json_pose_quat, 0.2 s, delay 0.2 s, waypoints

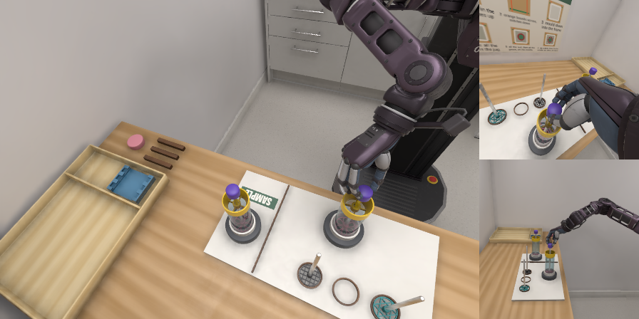R 614 -210 223, 31 26 -91, 64 -77 0, 19, tips 13 24 104, 21 56 106, 5 57 105, -8 36 47, -18 36 42. Base. Camera 896 -268 677, -46 -34 -82, -43 89 -12
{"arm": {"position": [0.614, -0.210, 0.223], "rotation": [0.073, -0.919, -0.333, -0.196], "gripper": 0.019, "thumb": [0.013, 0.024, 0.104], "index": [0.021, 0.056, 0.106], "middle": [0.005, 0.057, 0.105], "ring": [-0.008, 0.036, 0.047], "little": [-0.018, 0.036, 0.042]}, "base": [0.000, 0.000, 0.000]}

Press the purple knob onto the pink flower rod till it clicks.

{"arm": {"position": [0.615, -0.211, 0.220], "gripper": 0.004, "thumb": [0.015, 0.036, 0.101], "index": [0.019, 0.048, 0.104], "middle": [0.005, 0.053, 0.104], "ring": [-0.009, 0.036, 0.046], "little": [-0.019, 0.036, 0.042]}}
